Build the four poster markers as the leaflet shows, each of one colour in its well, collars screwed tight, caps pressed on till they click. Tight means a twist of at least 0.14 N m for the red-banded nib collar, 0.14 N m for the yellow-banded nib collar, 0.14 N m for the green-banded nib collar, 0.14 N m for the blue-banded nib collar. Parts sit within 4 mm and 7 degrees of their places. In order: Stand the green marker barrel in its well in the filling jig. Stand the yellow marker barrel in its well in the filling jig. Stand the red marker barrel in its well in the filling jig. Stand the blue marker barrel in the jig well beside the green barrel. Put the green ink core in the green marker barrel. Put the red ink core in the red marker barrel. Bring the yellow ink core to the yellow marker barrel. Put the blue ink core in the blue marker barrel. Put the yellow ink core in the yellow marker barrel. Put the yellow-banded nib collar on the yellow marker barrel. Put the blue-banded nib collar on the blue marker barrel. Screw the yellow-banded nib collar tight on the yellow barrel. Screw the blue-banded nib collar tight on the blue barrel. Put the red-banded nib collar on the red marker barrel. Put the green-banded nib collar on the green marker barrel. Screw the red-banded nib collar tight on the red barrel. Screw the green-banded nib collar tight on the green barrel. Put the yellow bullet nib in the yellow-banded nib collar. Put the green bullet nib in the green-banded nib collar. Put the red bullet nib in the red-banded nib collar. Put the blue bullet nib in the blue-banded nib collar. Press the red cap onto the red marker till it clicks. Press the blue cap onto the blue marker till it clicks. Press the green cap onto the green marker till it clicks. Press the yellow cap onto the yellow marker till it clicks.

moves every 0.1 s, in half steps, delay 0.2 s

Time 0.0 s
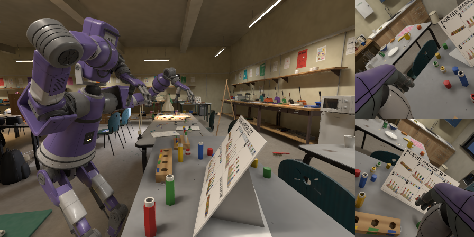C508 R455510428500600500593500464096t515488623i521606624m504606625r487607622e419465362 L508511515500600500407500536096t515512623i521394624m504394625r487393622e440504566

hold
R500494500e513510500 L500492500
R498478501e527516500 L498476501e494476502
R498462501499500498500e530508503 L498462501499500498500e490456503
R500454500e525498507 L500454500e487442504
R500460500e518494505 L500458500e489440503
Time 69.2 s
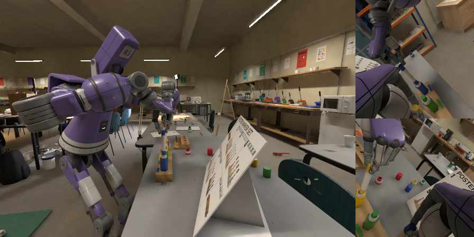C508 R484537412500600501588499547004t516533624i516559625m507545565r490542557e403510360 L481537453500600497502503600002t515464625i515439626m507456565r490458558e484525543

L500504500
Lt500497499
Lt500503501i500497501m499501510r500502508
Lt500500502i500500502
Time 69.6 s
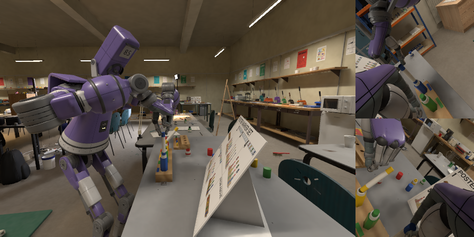C508 R484539412500600501588499547004t516533624i516559625m507545565r490542557e403511360 L481538453500600497502503600000t515458623i516445624m507456564r490458558e483525544

Lt500499501
L500500500t500497500i500504500m500499502r500500502
Li500504499
Lt501494498i501506498m500500499r500500499
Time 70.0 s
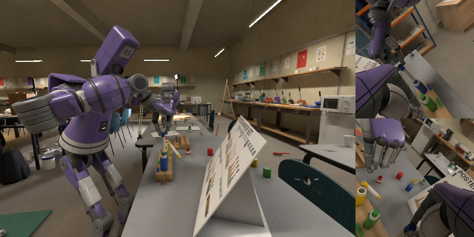C508 R484539412500600501588499547004t516533624i516559625m507545565r490542557e403511360 L481538453500600497502503600000t515459625i516444626m506457574r490460565e483525544

Lt501492497i502508497m500500497r500500497
Lt501496499i501504499
Lt500496499i500504499m500500497r500500497
Lm500500497r500499498
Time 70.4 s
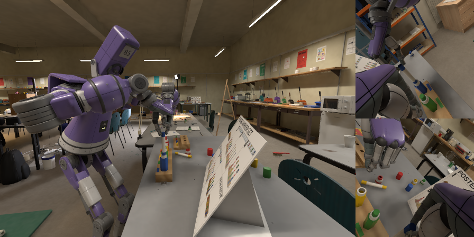C508 R484538412500600501588499547004t516533624i516559625m507545565r490542557e403511360 L481538453500600497502503600000t515457624i517446625m506457573r490460564e483525544

Lr500499498
Lm500500498
hold
R500506500
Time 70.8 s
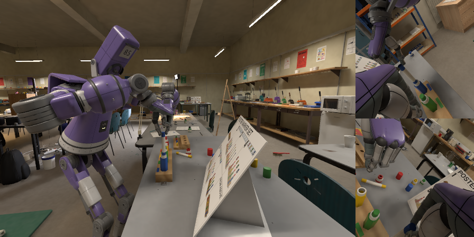C508 R484538412500600501588499547004t516533624i516559625m507545565r490542557e403511360 L481538453500600497502503600000t515457624i516446626m506456569r490459561e483525544

R500522500
R500538500
R500552500 Lt501496498
R500560500 Li501504498
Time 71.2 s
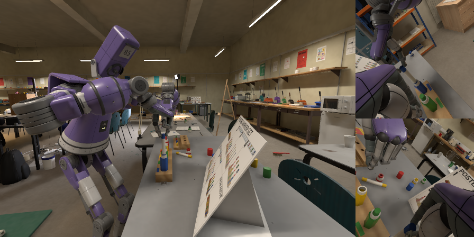C508 R484542412500600501588499547004t516533624i516559625m507545565r490542557e403512360 L481538453500600497502503600000t515457624i516446626m506456568r490459561e483525544

R500560500 Li501503499
R500556500 Lt500497499i501503499
R500546500
R500532500 Lt500497499
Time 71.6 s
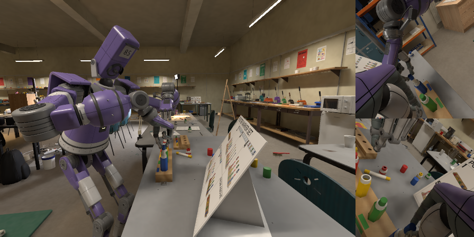C508 R484554412500600501588499547004t516533624i516559625m507545565r490542557e401517361 L481538453500600497502503600000t515457624i517446626m506456568r490459561e483525544

R500516500t499507498
hold
hold
hold
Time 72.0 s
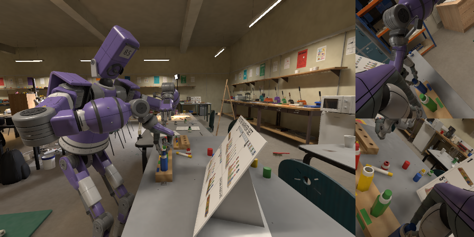C508 R484560412500600501588499547004t515533624i516559625m507545565r490542557e400520361 L481538453500600497502503600000t515458624i517446626m506456568r490459561e483525544

hold
hold
R501498502
hold
